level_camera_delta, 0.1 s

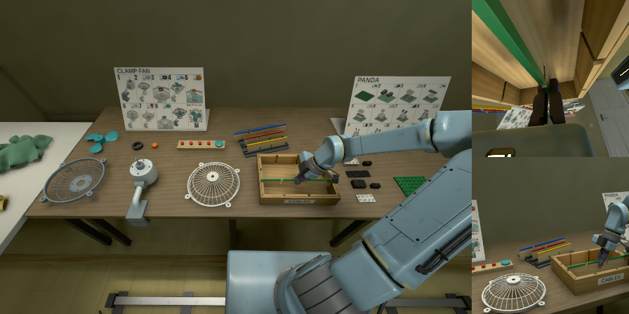R 233 605 397, -41 91 0, -1 0 -100, 4. Camera 674, 0 76 65, 100 0 0

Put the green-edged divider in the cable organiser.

R500506500500500500496
